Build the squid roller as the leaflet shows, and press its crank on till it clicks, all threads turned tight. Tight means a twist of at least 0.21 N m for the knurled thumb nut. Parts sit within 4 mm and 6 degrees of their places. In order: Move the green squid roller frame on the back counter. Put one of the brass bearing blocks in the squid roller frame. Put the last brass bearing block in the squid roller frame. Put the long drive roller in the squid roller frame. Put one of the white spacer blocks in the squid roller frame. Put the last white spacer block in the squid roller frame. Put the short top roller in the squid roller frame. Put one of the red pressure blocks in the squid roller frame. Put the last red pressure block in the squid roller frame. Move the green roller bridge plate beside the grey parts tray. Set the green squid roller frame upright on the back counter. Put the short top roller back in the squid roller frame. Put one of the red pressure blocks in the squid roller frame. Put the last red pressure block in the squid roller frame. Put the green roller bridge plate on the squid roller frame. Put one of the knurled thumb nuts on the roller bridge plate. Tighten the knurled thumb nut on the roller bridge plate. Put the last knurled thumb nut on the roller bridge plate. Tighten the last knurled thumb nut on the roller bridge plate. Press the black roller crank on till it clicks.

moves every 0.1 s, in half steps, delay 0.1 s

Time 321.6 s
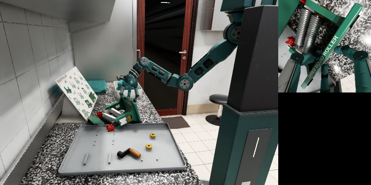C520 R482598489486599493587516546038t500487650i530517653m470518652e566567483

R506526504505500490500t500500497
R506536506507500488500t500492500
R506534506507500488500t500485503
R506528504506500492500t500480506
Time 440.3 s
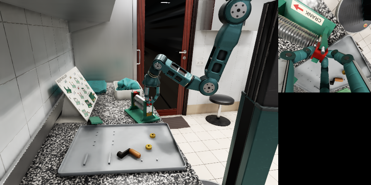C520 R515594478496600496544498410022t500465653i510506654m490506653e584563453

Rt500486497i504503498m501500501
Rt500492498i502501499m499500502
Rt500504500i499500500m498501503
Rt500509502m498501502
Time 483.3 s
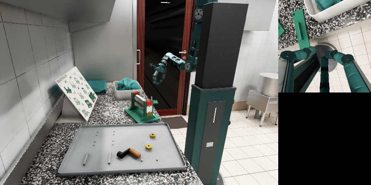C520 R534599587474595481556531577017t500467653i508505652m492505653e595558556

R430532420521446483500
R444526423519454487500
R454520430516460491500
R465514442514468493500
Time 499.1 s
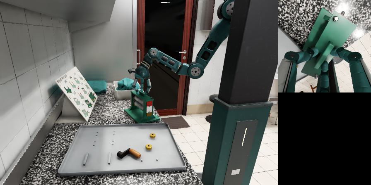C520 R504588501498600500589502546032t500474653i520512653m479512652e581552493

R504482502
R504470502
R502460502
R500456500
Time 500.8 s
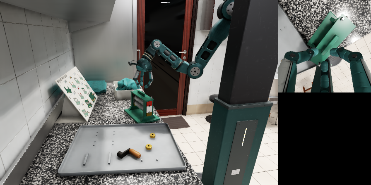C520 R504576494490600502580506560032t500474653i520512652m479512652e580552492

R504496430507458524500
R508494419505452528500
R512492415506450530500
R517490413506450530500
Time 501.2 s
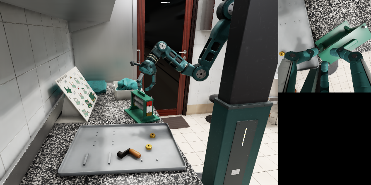C520 R504575479473596502556514582032t500474653i520512652m479512652e587555487

R519490413505450528500
R518500419503456524500
R516514425503462516500
R513534435504468506500
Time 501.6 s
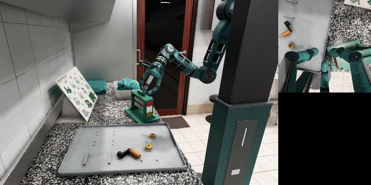C520 R508573460454589493519518597032t500474653i520512652m479512652e595557484

R507554446506472494500
R506574458509480484500
R506586466511484477500
R509588474513488475500
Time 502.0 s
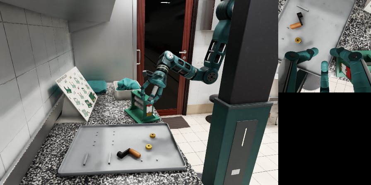C520 R510584448459590489500512599032t500474653i520512652m479512652e595557482

R511578481511490475500
R515564487511492477500
R515552489509494482500
R516544491509496485500
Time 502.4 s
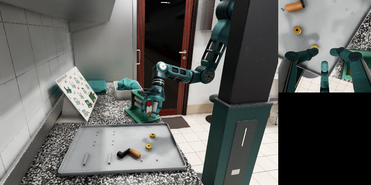C520 R512600444475597493494505600032t500474653i520512652m479512652e589555479

R514538493507496488500
R510528495505496490500
hold
hold
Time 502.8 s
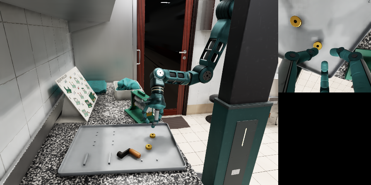C520 R516610442486599499490500600032t500474653i520512652m479512652e586554477

hold
R502500502t500482500i490494501m510494500
hold
hold
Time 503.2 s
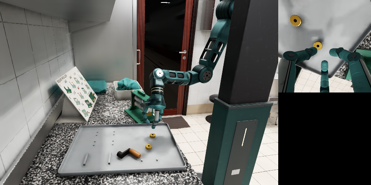C520 R516610442487599499490499599032t500465653i517510653m483510653e585554477

hold
hold
hold
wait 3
R502518498
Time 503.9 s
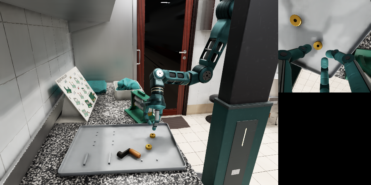C520 R516610442487599499490499599029t500456653i510506653m489506652e586554477

R504538496
R504544496500498498500
R500540498
R498534498
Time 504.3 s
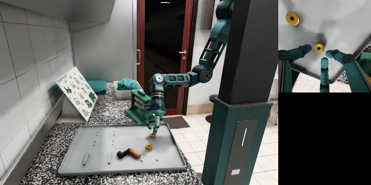C520 R516618441488599499489499599029t500456653i510506653m489506652e585554477

R498528498
R498520498
R498516498
R500510498
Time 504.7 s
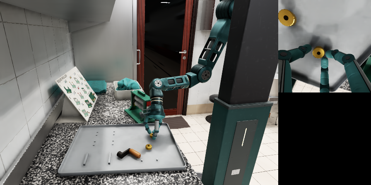C520 R516624441488599499489499599029t500456653i510506653m489506652e584553476

R500502498
hold
hold
Rt500515500
hold
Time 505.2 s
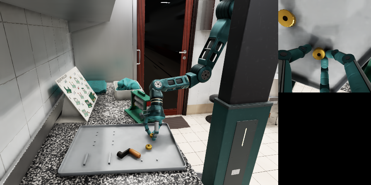C520 R516624441488599499489499599029t500456653i510506653m489506652e583553476

hold
Rt500510498i500500499
Rt500512497i499499498m501499500
Rt500515495i497498497m502499500
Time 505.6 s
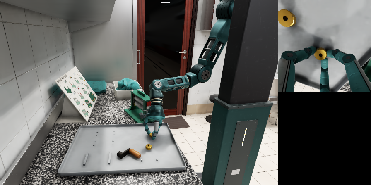C520 R516624441488599499489499599023t500468654i512507653m488507653e583553476

Rt500515494i495497496m504498500
Rt500515493i492495495m505497499
Ri488493494m507496497
hold
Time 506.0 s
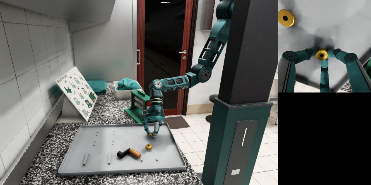C520 R516624441488599499489499599022t500471652i514508653m488507654e583553476

hold
R498484500
R494466502498502502500
R488452505496504504500
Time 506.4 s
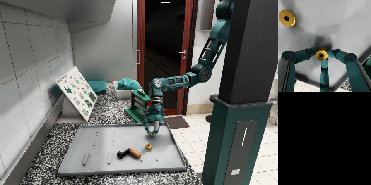C520 R516622441487599499489500599022t500471652i513508653m488507654e583553476

R488450509496504504500
R492466506
hold
hold
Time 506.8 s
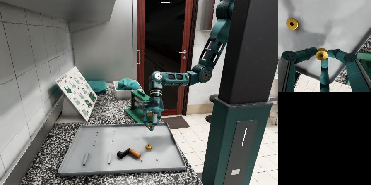C520 R514614442485599497491501600022t500471652i513508653m488507654e585554477

hold
hold
R492484504500504504500
R485468511498506506500
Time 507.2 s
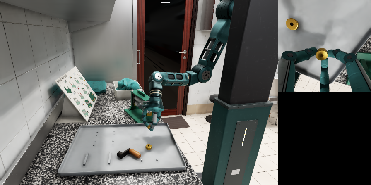C520 R513614442485599497491501600022t500471652i513508653m488507654e585554477

R479456519494508508500
R473448525495510510500
R468438536493514514500
R464430542491516518500
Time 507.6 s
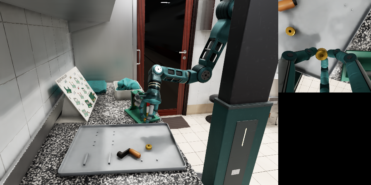C520 R508603447478597495498504600022t500471652i513508653m488507654e585554479

R465426550491516520500
R467422554493518520500
R471422556493518520500
R477422557493518520500
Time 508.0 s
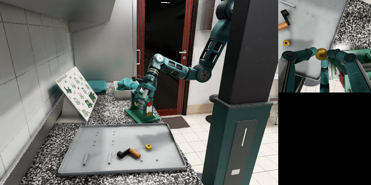C520 R500587458462592493510512599022t500471652i513508653m488507654e587555483

R483426559495518520500
R485432561497518518500
R487444563497518514500
R485458565496518508500
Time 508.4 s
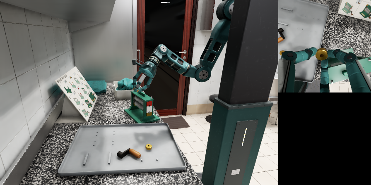C520 R496571471449586495521518596022t500471652i513508653m488507654e588555486

R483480567498520498500
R482500569499522490500
R482518573499522484500
R482528575499522480500
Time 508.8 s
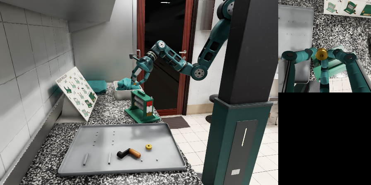C520 R493568486451587502536518592022t500471652i513508653m488507654e585554490

R484534575499522476500
R490534577497524474500
R496532576497524472500
R500530572497522474500
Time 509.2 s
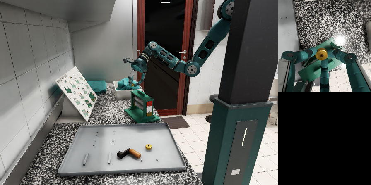C520 R490576503469595506554512583022t500471652i513508653m488507654e577550495

R503526564497520478500
R507520556497518480500
R506514546497514484500
R506510536497512488500
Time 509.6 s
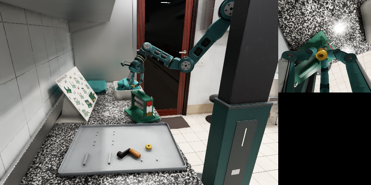C520 R492581516486599507567504574022t500471652i513508653m488507654e571545501

R505504520
R502500506500502498500
hold
hold
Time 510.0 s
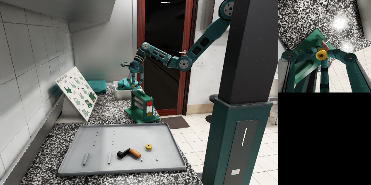C520 R492582520491599506570502571022t500471652i513508653m488507654e569544504

R496502492503500490500
R489506487505500480500
R489508489503500482500
R496510492501500490500
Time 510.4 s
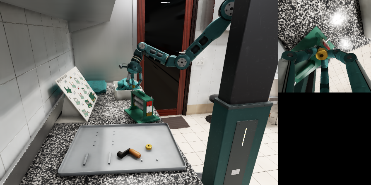C520 R491583518500600508570494571022t500471652i513508653m488507654e565541504

R500512496
R500512500
R502514502
R502514500
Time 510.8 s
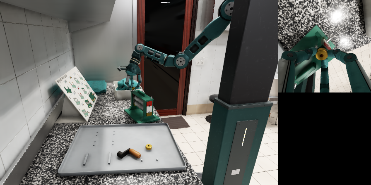C520 R491586518503600509570492571022t500471652i513508653m488507654e563540503

R500510500
hold
Rt500500501i496498499m502499498
Rt500499502i494496499m503498497
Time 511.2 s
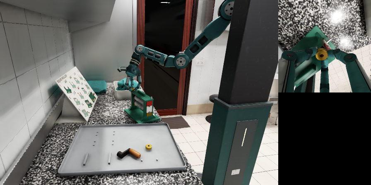C520 R491587518502600509570492571022t500471652i513508653m488507654e563540503

Rt500491501i506504500m491505499
Rt500487499i510506498m490506499
Rt500485497m490506499
R500500498t500495499i511506499m492505501
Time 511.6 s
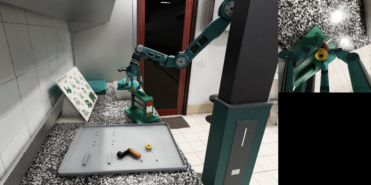C520 R491588518502600508570492571039t500460653i519511652m481511652e563540503

Rt500502500i505503501m496502501
Ri501501501
hold
Ri498499500
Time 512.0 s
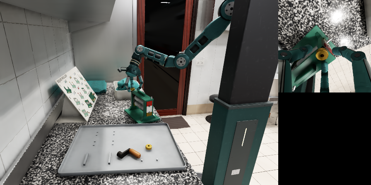C520 R491588517502600509570492571049t500459652i526515652m476514653e563540503

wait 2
R500500500500484500500
R498500500498468498500
R498498500496464498500
R498500498496464500500
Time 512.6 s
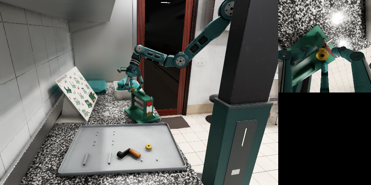C520 R491588517502600508561492579047t500459652i524514652m476514653e562539504

R498500498496462500500
R498500498496462498500
R498500498496462498500
R498500498496462500500
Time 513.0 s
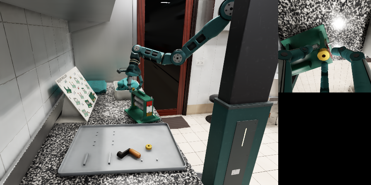C520 R490588517500600506536494593047t500459652i524514652m476514653e558535506

R498500500496462500500
R498500500496464498500
R500500498498464498500
R500500498498462500500
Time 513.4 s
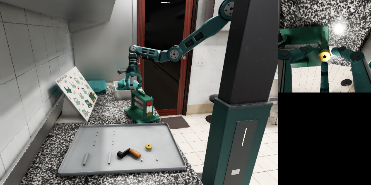C520 R490588517500600503509497600047t500459652i524514652m476514653e553529509

R498500498496462500500
R498498498496466498500
R500498500498478498500
R500500500
